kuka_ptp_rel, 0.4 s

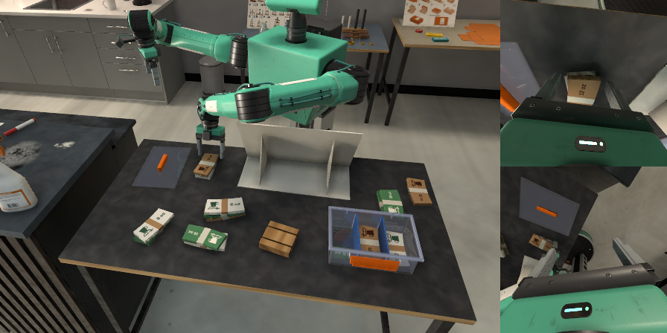R joints 106 78 -76 119 -72 114 -112, 423 -418 324, 0 -1 -100, -39 -92 1, 110. L joints 99 -16 -113 99 86 -75 140, 384 -176 30, 20 11 -97, -41 91 2, 87. Torso joints 666. Base. Camera 1127 690 893, -58 -51 -64, -64 77 -2

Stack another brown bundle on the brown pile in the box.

R: PTP_REL {A1 -0.01, A2 0.02, A3 -0.01, A4 -0.03, A5 -0.02, A6 -0.01, A7 -0.05}
L: PTP_REL {A1 -0.19, A2 -0.12, A3 -0.12, A4 -0.27, A5 0.00, A6 0.00, A7 -0.15}
L: GRIP(55.5)
